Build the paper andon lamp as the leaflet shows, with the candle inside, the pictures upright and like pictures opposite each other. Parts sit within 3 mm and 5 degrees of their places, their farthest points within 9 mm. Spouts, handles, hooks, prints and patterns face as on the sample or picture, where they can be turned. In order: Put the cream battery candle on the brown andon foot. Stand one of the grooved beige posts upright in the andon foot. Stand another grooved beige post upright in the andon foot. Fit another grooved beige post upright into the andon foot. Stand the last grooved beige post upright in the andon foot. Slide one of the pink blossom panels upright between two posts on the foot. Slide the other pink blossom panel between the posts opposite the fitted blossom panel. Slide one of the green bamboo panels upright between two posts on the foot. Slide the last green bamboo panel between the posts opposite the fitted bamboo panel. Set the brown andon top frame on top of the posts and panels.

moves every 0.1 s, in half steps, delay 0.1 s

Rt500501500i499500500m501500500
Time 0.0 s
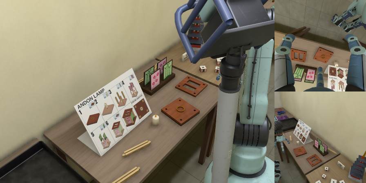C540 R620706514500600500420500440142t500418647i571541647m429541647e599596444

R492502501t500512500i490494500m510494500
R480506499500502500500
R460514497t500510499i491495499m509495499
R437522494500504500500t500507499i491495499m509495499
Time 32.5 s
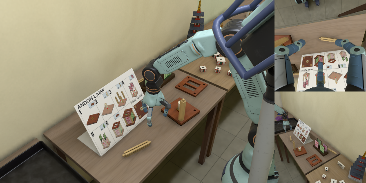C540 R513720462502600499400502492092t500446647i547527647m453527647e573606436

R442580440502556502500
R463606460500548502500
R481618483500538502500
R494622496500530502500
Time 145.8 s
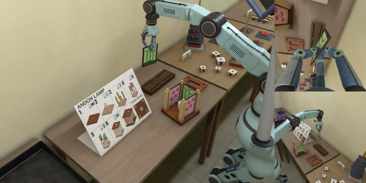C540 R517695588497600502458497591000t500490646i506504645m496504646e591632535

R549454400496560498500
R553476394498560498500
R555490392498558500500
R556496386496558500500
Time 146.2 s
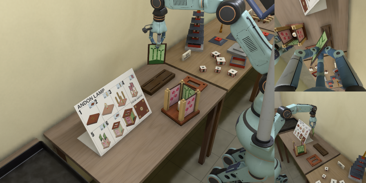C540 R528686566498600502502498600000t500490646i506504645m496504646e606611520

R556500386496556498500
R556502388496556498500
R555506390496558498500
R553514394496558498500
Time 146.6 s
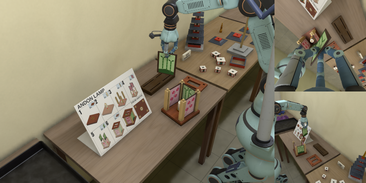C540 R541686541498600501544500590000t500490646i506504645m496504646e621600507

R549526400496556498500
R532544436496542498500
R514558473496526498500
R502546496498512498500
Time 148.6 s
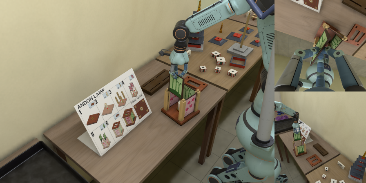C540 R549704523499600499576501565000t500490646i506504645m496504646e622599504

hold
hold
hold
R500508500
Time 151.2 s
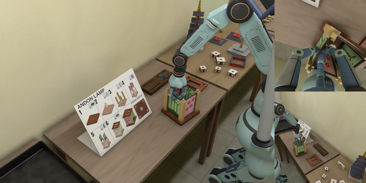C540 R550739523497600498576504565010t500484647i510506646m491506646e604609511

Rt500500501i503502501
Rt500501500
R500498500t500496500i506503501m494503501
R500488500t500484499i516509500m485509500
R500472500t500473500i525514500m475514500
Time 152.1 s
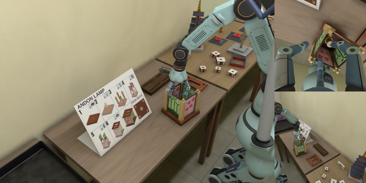C540 R550726524497600498576504565074t500454647i539522647m461522647e614603508

R544466591500494498500
R549486603502494498500
R554494609502494498500
R556498606502494498500
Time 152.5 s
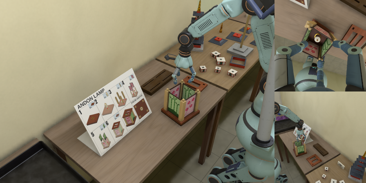C540 R560719545498600498573503569076t500454647i540523647m460523647e620601513

R556500610502494498500
R554502609502494498500
R556510608504494498500
R556518606504494498500
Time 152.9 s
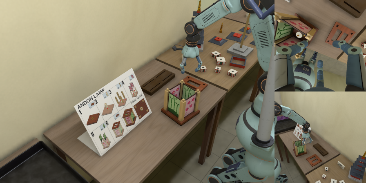C540 R573719569499600498569502572076t500454647i540523647m460523647e622604522

R551536601502494498500
R547556595502494498500
R533582572502494498500
R521604543504494500500
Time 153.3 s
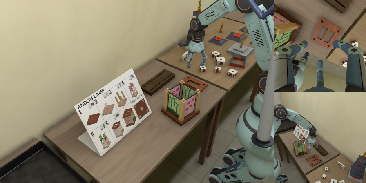C540 R584729590500600498566501575076t500454647i540523647m460523647e619612537

R509614517
R502616504502498500500
R498598500502498500500
R500580498502498500500
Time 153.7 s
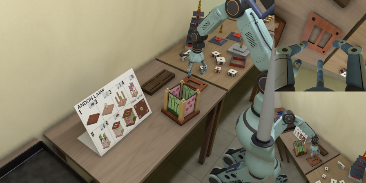C540 R586753594500600499564501577077t500454647i540523647m460523647e613625548

R500550498
R500530498
R500512500
hold
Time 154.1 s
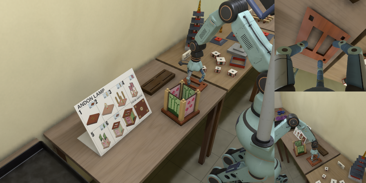C540 R586763593500600500564500577077t500454647i540523647m460523647e611629551

R500500500
hold
hold
R500508500t500511500i491495500m509495500
R498520500t500512500i490494500m511494500
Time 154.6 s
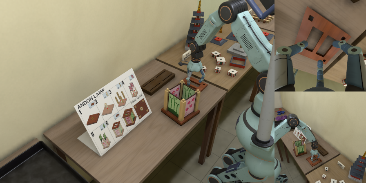C540 R586764593500600500564500577073t500456647i539522647m462522647e611629551

R498534502t500512500i489494500m511494500
R498544502t500513500i489494500m511494500
R500538502t500513500i489494500m511494500
R500522500t500513500i489493500m511494500
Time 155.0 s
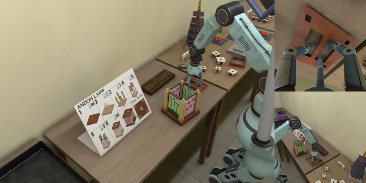C540 R585771594500600500564500577040t500474647i525515647m476514647e609635554

R500510500t500513500i489493500m511494500
R500504500t500506500i489493500m511494500
Rt500500499i494497499m505497499
Rt500502499i498498499m503497499
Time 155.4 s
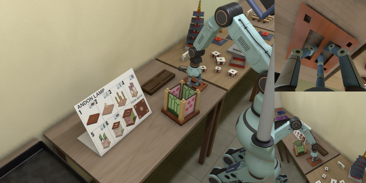C540 R585772594500600500564500577020t500481648i515509648m486509648e608636555

Rt500509497i496497497m503497497
Rt500512496i493495496m507494496
Rt500513495i490492494m509492494
R502502500i492492495
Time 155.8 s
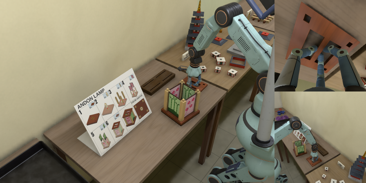C540 R585773594500600500563500577015t500483647i511509645m489509646e608636555

Ri495492496m505492496
Ri497492497m503492497
R500500500
R500492500i498491498m502491498
R502476500500498498500
R500450500500494498500i493493496m507493496
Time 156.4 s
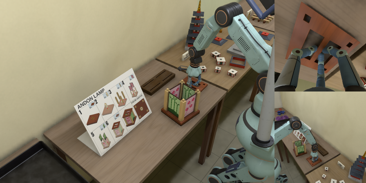C540 R585771594500600500563500577013t500482648i510508645m490508645e609634554

R500426500500488500500
R500404500500482500500
R500386500498476498500
R498378496498472498500
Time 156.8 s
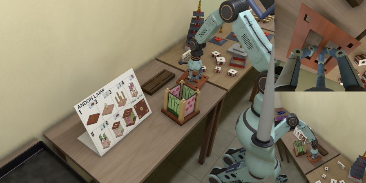C540 R585754594500600500554500584011t500482648i507508645m493508645e614622546

R495378488498468500500
R486388467498460498500
R474402444498452498500
R464426418496446498500
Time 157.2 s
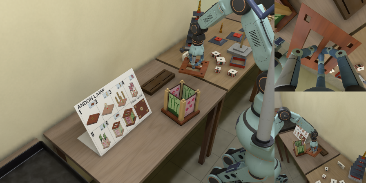C540 R583728589501600499530500596011t500482648i507508645m493508644e620609532

R457448399496442498500
R452472391496444498500
R450486387494446500500
R450496385494446500500
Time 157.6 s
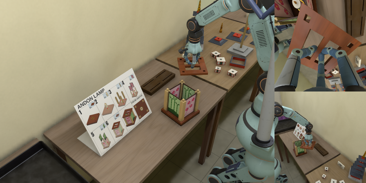C540 R574718567503600498488502599011t500482648i507508645m493508644e621603519

R450502385494446500500
R452506385494446500500
R454510393494448500500
R467524424496460500500
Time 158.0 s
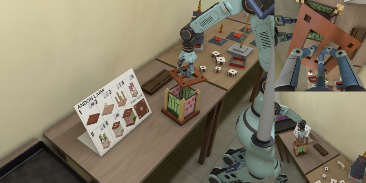C540 R563718542505600496449505586011t500482648i507508645m493508644e619601511

R481538455496474500500
R490536479496486502500
R496524494
R500512500
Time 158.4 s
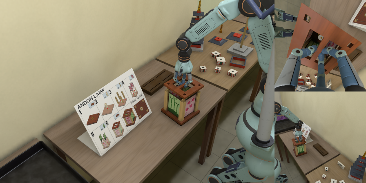C540 R559725533505600495434507575011t500482648i507508645m493508644e614603511

hold
hold
hold
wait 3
R500502500
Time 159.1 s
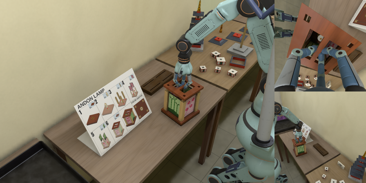C540 R559726533504600495435507575011t500482648i507508645m493508644e614604512

R498506500500500498500
R496508500
R496510500500500498500
R498510500498500498500
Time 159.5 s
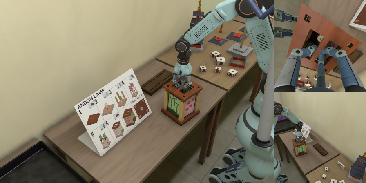C540 R559728533506600495435508575011t500482648i507508645m493508644e612605512

R500512500
R500512500
R500510500
R500510500
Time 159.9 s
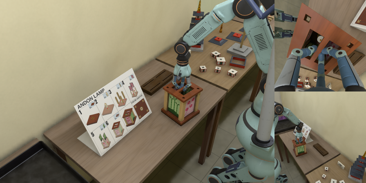C540 R559731533506600494435509575011t500482648i507508644m493508644e611606513

R500510500
R500510500
hold
R500500500
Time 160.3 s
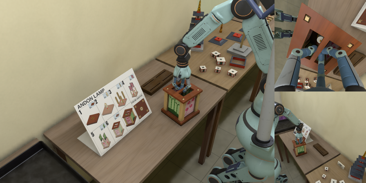C540 R559732533506600494435509575011t500482648i507508644m493508644e610607514

hold
hold
R500500500
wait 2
Rt500511495i496494497m503494497
Rt500506498i498497499m502497499
R500498500t500499500i501500500m499500500
Rt500498500i502501500m498501500
R500496500t500496500i504502500m496502500
R500484500t500490499i513505501m487505501
R500474500t500490499i515505502m485505502
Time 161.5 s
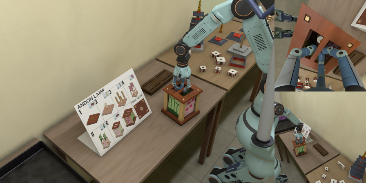C540 R559731533506600494435509575017t500478648i510510645m490510644e611606513

R500472500t500495499
R500474500
R500484500
Ri501500500m499500500
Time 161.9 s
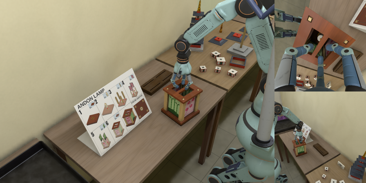C540 R559725533506600494435508575040t500471647i523514646m477514646e613604512

Rt500501500
hold
Rm499500500
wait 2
R500490500t500488500i511506500m490506500
R502478498t500476500i521511500m479511500
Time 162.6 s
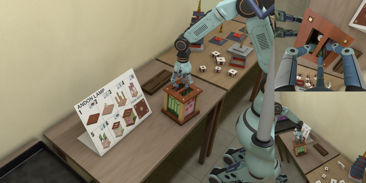C540 R559725533506600494435509575041t500472647i524515646m475515646e614604512

R504460498t500467500i529516500m471516500
R508446495t500464500i533519500m467519500
R514436493t500470499i526515500m475515500
R517434491i519511499m482511499
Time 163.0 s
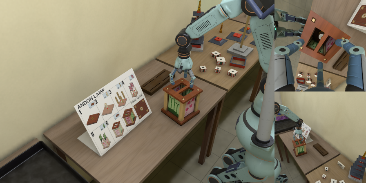C540 R560715533506600494435508575119t500431648i558533648m442534648e621600508

R521438490t500492499i509505499m491505499
R521446490t500496500
R518460493t500499500
R512476495
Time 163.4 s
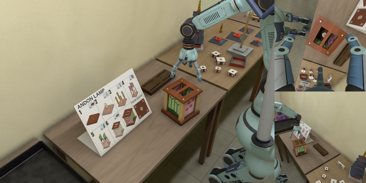C540 R564702531506600494435508575142t500418647i571541647m429541647e630596504

R504490498
hold
R500500500
hold
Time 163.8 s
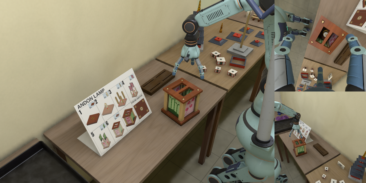C540 R565700530506600494435508575142t500419647i571541647m429541647e631596504

hold
hold
hold
hold
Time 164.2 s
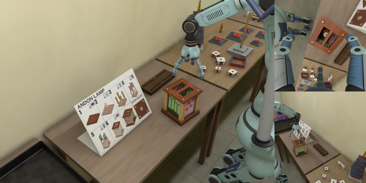C540 R566700530506600494435509575142t500419647i571541647m429541647e631596504

hold
hold
hold
hold
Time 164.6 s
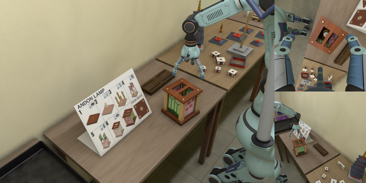C540 R566700530506600494435509575142t500419647i571541647m429541647e631596504

done
